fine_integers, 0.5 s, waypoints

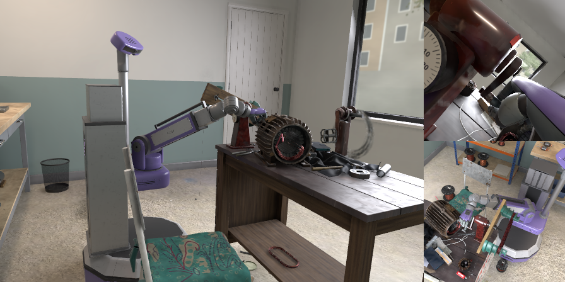R 545 -349 907, 53 3 -84, 84 9 53, 0, tips 17 48 120, 16 58 121, 7 34 72, -8 29 64, -17 31 56. Camera -339 -1652 1130, 41 89 -19, 91 -42 3
54522,-34903,90732,18036,19959,5542,0,1719,4812,11958,1639,5784,12138,678,3385,7172,-783,2899,6380,-1694,3141,5619

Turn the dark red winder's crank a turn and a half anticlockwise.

44908,-34536,89622,18647,20667,4786,0,1879,7350,10468,2237,2692,10688,700,3308,7074,-810,2885,6285,-1639,3120,5752
